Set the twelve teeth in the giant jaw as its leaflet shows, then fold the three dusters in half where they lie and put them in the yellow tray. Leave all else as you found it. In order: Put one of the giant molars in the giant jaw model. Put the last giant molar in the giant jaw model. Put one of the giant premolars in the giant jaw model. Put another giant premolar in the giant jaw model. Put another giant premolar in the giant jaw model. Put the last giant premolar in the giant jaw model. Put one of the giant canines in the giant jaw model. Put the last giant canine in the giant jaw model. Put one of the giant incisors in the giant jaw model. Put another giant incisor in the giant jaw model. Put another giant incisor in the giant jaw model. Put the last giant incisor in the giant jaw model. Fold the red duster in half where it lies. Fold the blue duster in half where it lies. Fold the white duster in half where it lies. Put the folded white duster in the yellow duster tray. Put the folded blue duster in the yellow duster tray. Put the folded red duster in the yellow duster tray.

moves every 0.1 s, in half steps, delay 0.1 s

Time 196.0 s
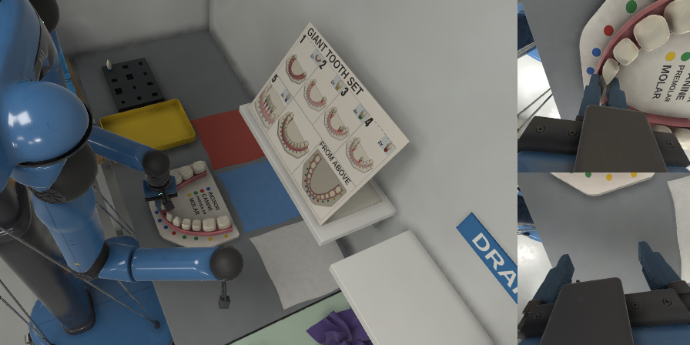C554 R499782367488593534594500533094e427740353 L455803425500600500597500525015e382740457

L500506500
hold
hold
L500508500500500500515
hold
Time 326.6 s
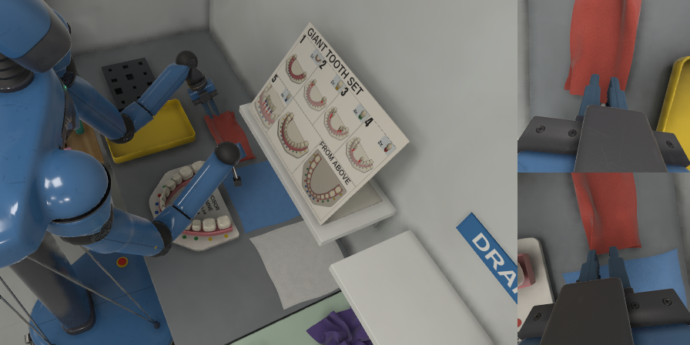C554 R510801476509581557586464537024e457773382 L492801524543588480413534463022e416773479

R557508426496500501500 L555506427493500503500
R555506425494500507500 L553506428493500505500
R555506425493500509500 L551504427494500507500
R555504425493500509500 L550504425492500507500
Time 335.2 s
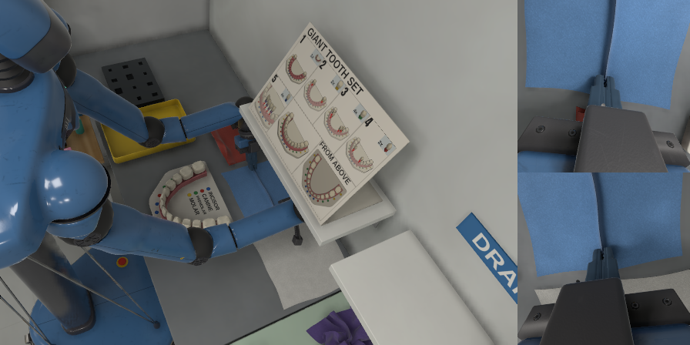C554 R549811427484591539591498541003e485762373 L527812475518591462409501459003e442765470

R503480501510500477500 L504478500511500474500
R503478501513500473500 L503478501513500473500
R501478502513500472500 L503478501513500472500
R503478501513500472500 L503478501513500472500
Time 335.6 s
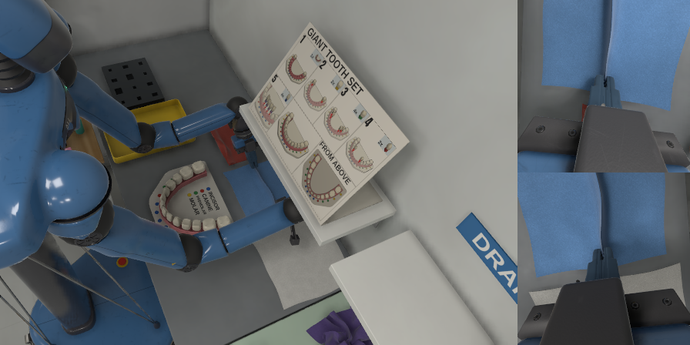C554 R550808428498589546589481541003e478768370 L528807475533589469411520460003e435769467

R503478503513500472500 L503478501513500472500
R505476502513500472500 L505476502513500472500
R505474502513500472500 L507474502513500472500
R508470503514500471500 L508470503512500470500
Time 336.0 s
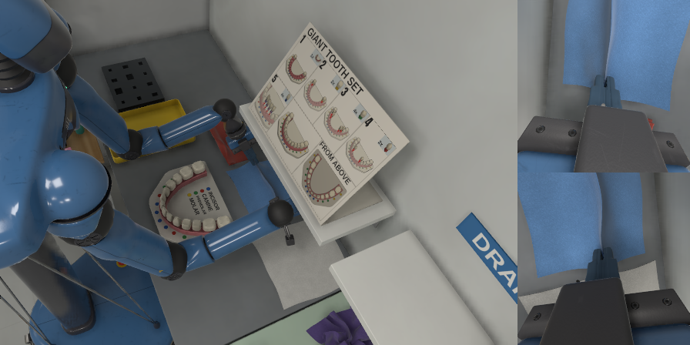C554 R550802428517582554583458538003e468773366 L529802476552582478417542463003e425774463

R510464505514500471500 L508464505512500470500
R512462504514500471500 L510462505513500472500
R513462506513500472500 L515462505513500472500
R516464507511500474500 L516464507513500472500
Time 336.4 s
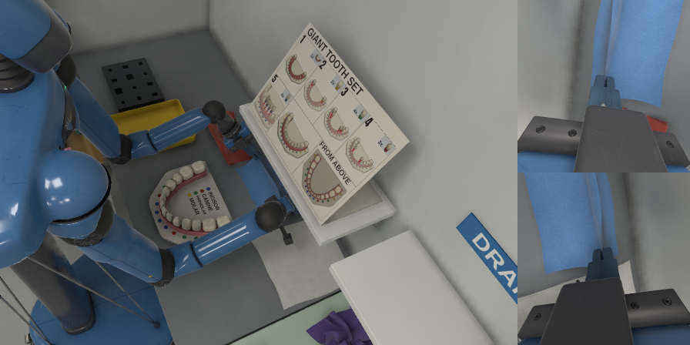C554 R553795429535570562571437532003e461776363 L531795476569570485429563468003e418777460

R518462508511500474500 L518462508511500474500
R521462509512500476500 L521462509510500477500
R521464511511500479500 L523464510509500479500
R528476513508500482500 L528476513508500482500
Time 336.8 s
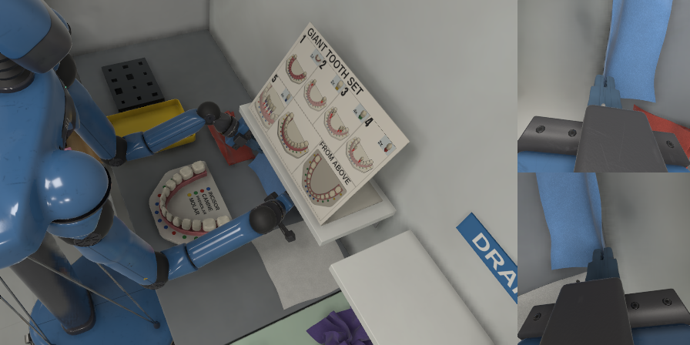C554 R557786431547556568557422526003e458777362 L535786478582556491443578475003e415778459

R532490516504500488500 L531490514506500487500
R526506511 L526506511
R516516507501500502500 L516518509499500503500
R497520499497500508500 L498518501497500508500
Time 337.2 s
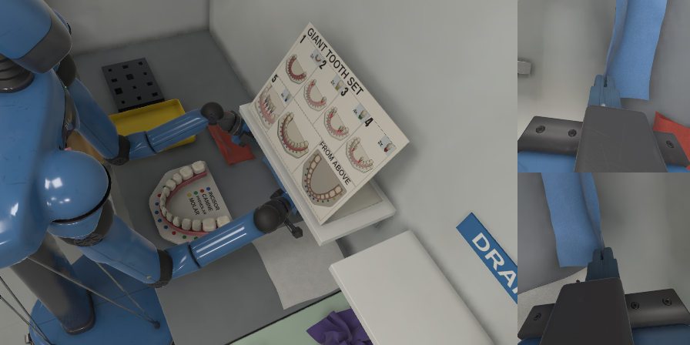C554 R563784434552549570549416523003e461776363 L541784481587549493451584478003e418777460

R479516491494502513500 L479514491494500513500
R466510485495502515500 L464510484493500516500
R459506482493500516500 L459508482493500516500
R460506481493500516500 L460508481493500516500
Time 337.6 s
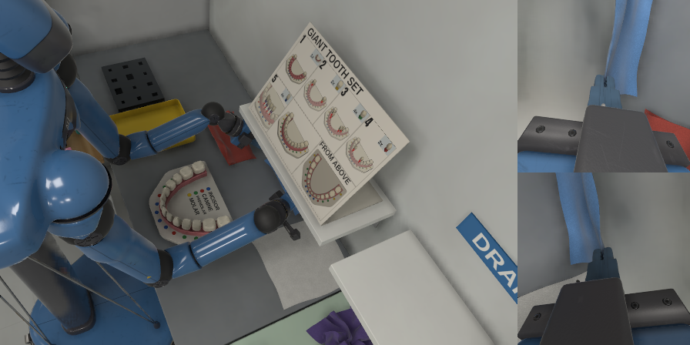C554 R559788432548556568556421525003e460776363 L538787480582556491444579475003e417777460

R463508482493500516500 L463508482493500516500
R464510486493500516500 L464510486493500516500
R467508487492500514500 L469508486494500513500
R475506490495498510500 L477506490495500510500
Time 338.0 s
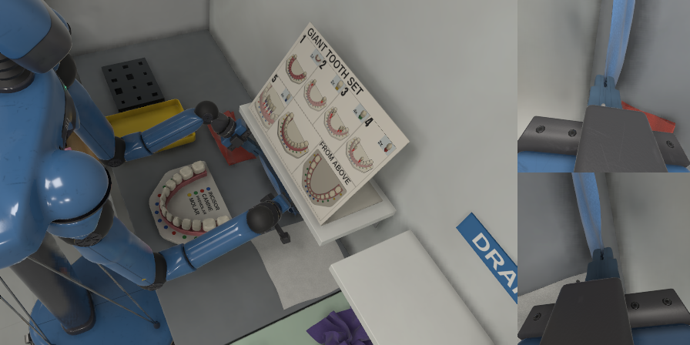C554 R551789428541564565565430529003e457777361 L529789476575565488435570471003e414778459

R484504493498498507500 L484504493497500508500
L492502497
R499502498498500501500
R500500500
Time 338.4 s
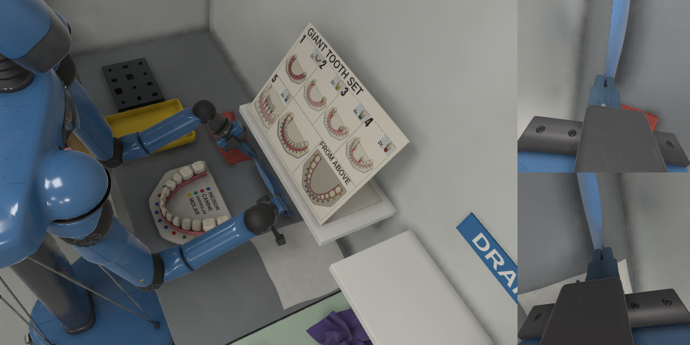C554 R547790426537568563569434531003e456778361 L526790474572568486431566469003e413778458

hold
hold
hold
hold
R495502498499500503500 L495502498499500503500
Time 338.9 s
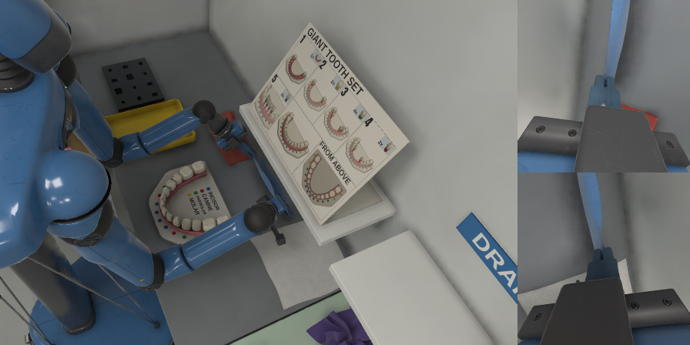C554 R547790426537568563569434531003e456777361 L526790474572568486431566469003e413778458

R490506495498500507500 L490506495496500506500
R484512493496500512500 L484512493495500510500
R479518491493500516500 L479518491493500516500
R476522488492500518500 L476520488492500518500
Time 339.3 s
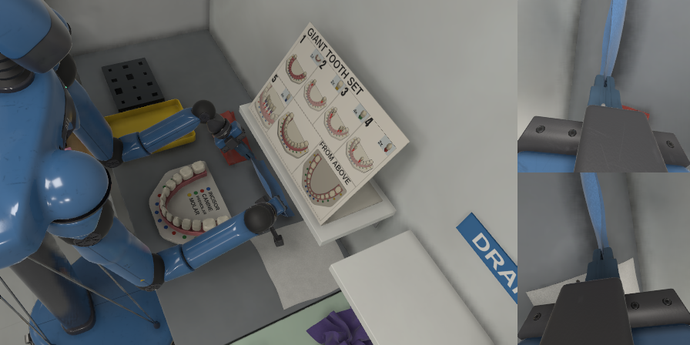C554 R545793425532572561573440533003e456777361 L523792473568572484428561467003e412778458

R474524489490500519500 L475522490491500521500
R477524490490500519500 L477524490491500521500
R477524490491500521500 L477526490491500521500
R479526489489500521500 L479528489492502523500
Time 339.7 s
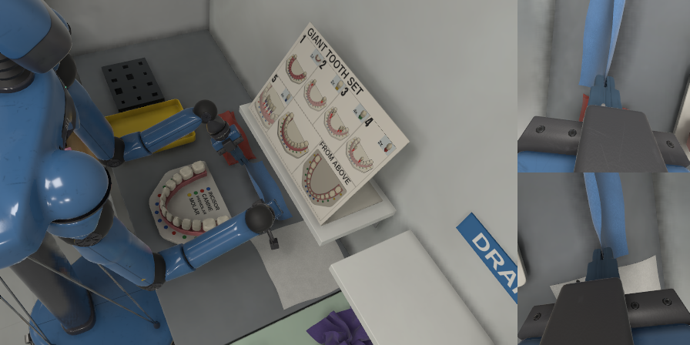C554 R539798423521580556581453536003e457777361 L518798470556580479420547463003e413778459

R479528491489500521500 L479528491492500523500
R480528493492500523500 L480528493490500523500
R480528493492500523500 L480528493490500523500
R482528492490500523500 L482528492490500523500
